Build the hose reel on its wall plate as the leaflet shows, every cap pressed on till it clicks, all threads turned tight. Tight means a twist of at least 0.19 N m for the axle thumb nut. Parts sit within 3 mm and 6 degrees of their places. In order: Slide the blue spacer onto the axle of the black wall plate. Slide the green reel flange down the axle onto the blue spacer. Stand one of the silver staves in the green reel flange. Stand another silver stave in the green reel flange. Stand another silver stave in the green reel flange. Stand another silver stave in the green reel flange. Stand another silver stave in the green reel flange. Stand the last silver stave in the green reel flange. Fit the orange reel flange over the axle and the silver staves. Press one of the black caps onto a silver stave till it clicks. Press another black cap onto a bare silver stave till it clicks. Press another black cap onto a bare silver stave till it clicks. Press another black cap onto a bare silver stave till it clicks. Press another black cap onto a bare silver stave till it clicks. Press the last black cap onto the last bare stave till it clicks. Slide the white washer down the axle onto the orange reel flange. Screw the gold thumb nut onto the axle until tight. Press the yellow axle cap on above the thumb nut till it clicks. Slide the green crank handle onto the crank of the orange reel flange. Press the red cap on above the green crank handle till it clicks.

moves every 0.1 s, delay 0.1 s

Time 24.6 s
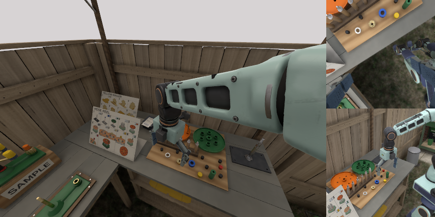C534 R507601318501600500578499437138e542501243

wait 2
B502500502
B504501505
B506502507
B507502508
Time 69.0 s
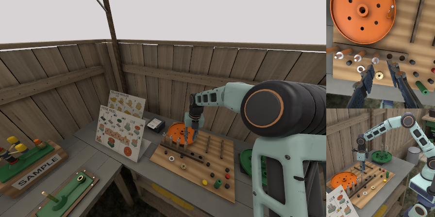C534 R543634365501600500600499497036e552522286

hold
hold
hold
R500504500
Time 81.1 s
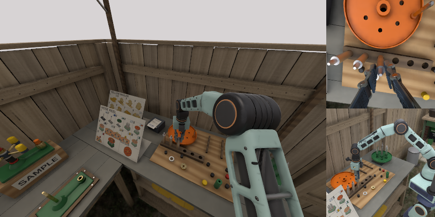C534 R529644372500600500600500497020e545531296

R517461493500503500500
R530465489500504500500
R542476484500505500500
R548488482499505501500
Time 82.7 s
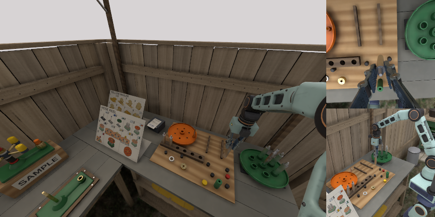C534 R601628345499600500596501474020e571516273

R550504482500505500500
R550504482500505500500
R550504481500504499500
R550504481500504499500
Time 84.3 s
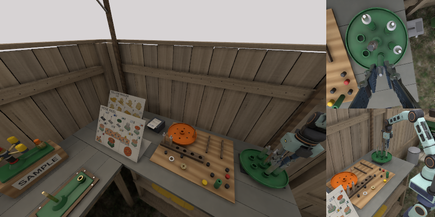C534 R651635325500600500591500459020e593526271

R501515500
R500515500
R500509500
hold
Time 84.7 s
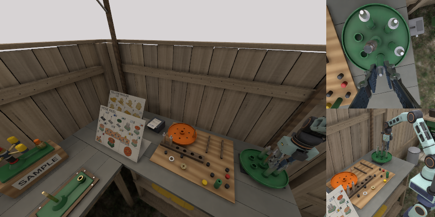C534 R651642325500600499591500459020e595529272

hold
hold
R500499500500500500516
hold
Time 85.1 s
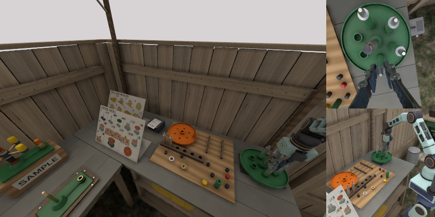C534 R651642325500600499591500459020e595529272

hold
hold
hold
hold
R499487500
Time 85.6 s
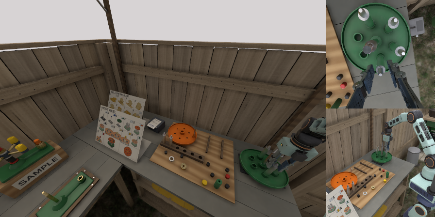C534 R651642325500600499591500459037e595529272

R499472500
R497459501500499499500
R492456503500498500500
R480458508500497500500
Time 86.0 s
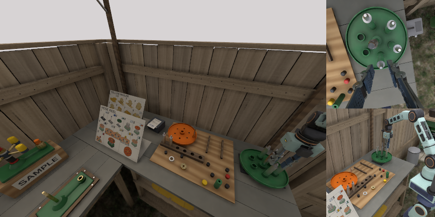C534 R651632325501600499591499460036e592525270

R468465512500496500500
R457477517500496501500
R451488519500496501500
R451497520499496500500
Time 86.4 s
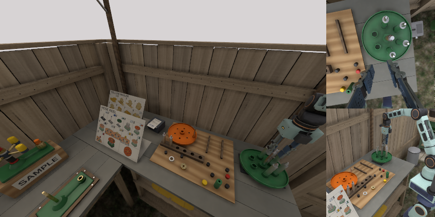C534 R638616330501600500593499464036e583518267

R450501520499496500500
R449503521500496501500
R449505520500496501500
R450505520500496501500
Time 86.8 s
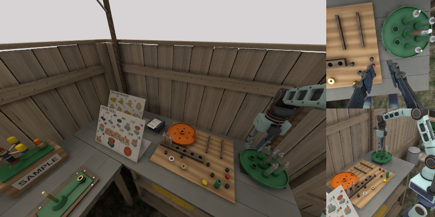C534 R617616339501600499595499470036e574514268

R449506521500496501500
R450507520500496501500
R450508520500496500500
R450508520501496500500
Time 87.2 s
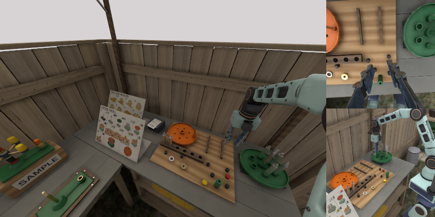C534 R595619347500600499597499476036e567514271

R450508520501496501500
R451508519500496501500
R451509520500496501500
R450509520500496500500
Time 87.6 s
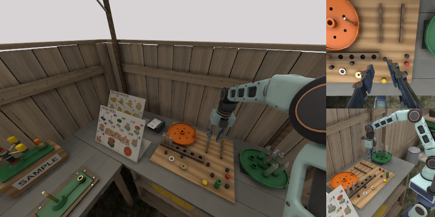C534 R573622356500600500598500482036e561516276

R450509520500496500500
R451508520501496501500
R450509520501496501500
R450509520500496500500
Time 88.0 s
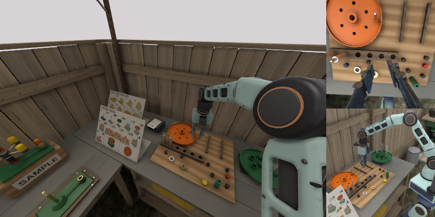C534 R551626365500600499599500488036e554520284

R450510520500496500500
R451511520501496501500
R453512519501497501500
R461513516501497501500
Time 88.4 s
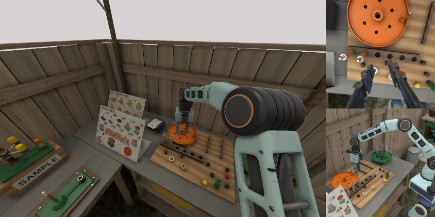C534 R530630373500600499600500494036e546528293

R471513511
R486507505500499500500
hold
hold
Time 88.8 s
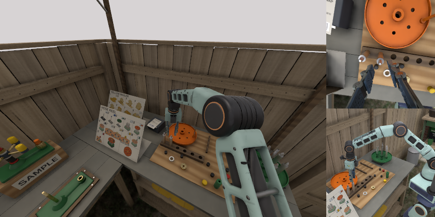C534 R517635378500600499600500497036e540535298

hold
R500504501
R500509501501499500500
R500518501
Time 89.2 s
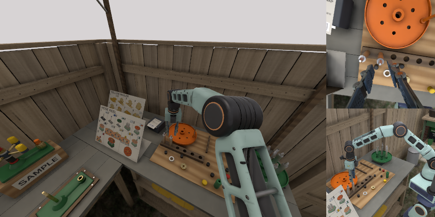C534 R517636378500600500600500497036e540535299

R500524500
R500528500
R500526500
R500515500
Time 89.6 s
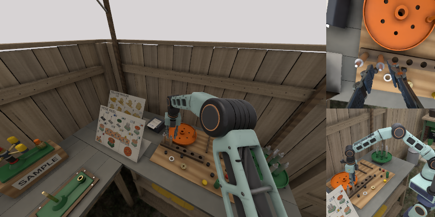C534 R517645378500600500600500498037e539538301

hold
R500500500
R500500500500501500464
hold
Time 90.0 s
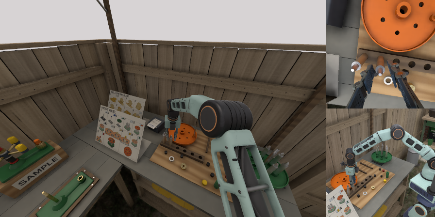C534 R517649378500600500600500498036e539539302

hold
hold
hold
hold
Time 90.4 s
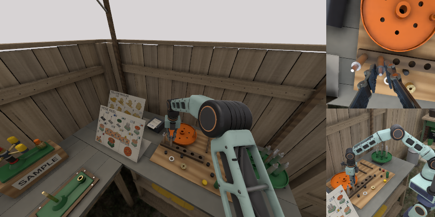C534 R517649378500600500600500497021e539540302

hold
hold
R500488500
R501475500
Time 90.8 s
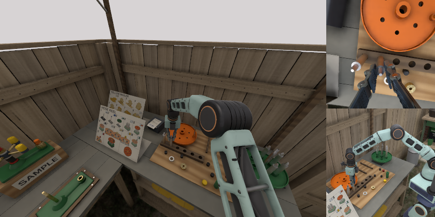C534 R517649378500600500600500497020e539540302

R503465499
R507461498500502501500
R520461496500504500500
R535466493500504500500
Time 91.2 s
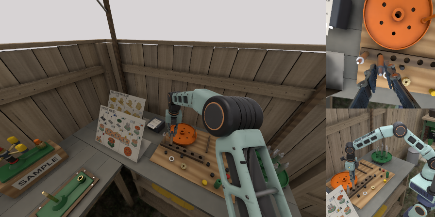C534 R518636378500600501600500496020e540534298

R546477490499504500500
R551489489499504500500
R553497490500504500500
R554500490500504500500
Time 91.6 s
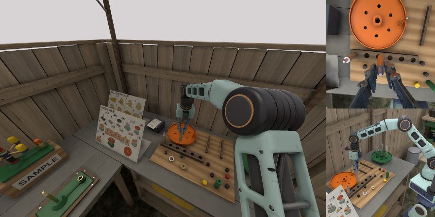C534 R536625374499600500599501490020e548526291

R554502489500505500500
R554502489500505499500
R554502489500504499500
R554502489500504499500
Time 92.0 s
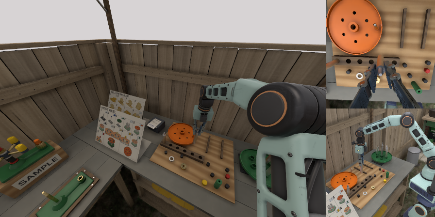C534 R559626370499600501598501483020e557523287

R554503489500504500500
R553503490500504500500
R554503490500504499500
R554504489500504499500
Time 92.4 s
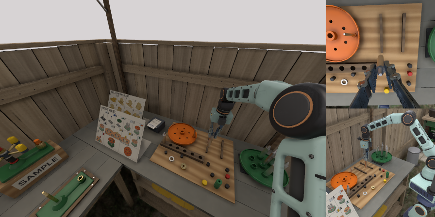C534 R583627365499600501597501477020e566523284

R553504489500505499500
R553504489500505500500
R553503489500504500500
R554504489500504499500
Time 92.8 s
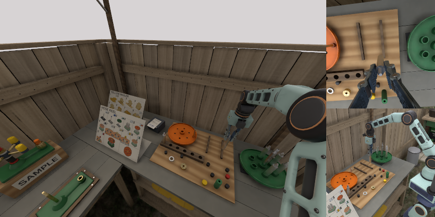C534 R606629361500600501595501470020e576526283

R554504489501504499500
R553505490501504500500
R553505490500504500500
R552507490500504499500
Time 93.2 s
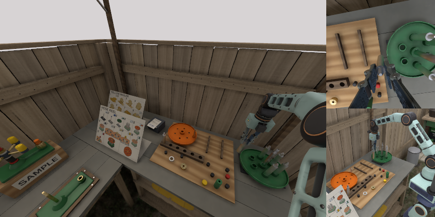C534 R629630356499600501594501465020e586531283

R542509491500504499500
R531509493500503499500
R517506497
hold
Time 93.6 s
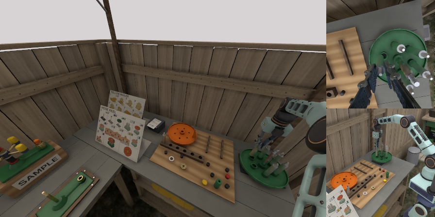C534 R648634352500600501591501460020e595540284

hold
hold
R499502498
R498505496499500500500
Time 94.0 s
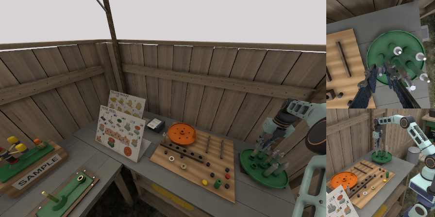C534 R649635352500600501591500459020e596540284

R499509497
R500512499
R500515500
R500514500
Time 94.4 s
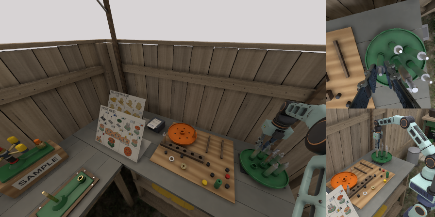C534 R649638351501600500591500460020e596541285

R500508500
R500502500
hold
hold
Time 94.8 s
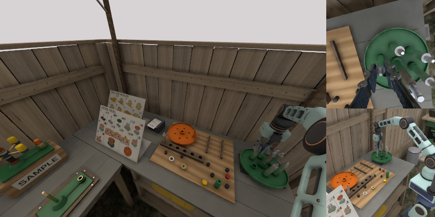C534 R649642351500600500591500460020e596542285

hold
R500500500500500500516
hold
hold
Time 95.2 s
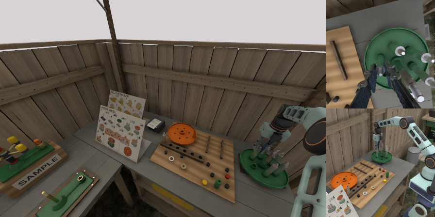C534 R649642351501600500591500460022e596542285

hold
hold
hold
R500485500
R499470500
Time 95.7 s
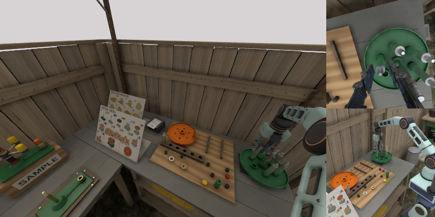C534 R649642351500600500591500460036e596542285

R496458501
R491456502
R479458505
R464465508
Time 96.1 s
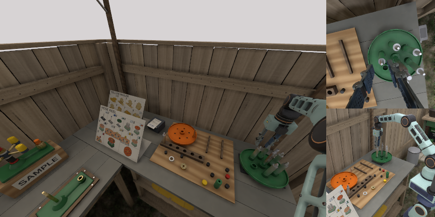C534 R647626351501600500591500459036e593537283

R453477511
R448488512
R446497513
R446501513
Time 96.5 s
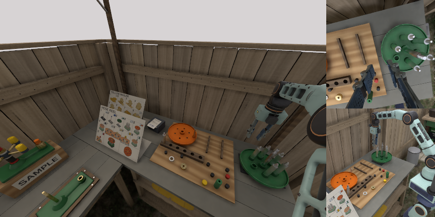C534 R629615355501600500591499459036e583527281

R446503513
R446504513500500501500
R446505512
R446506513
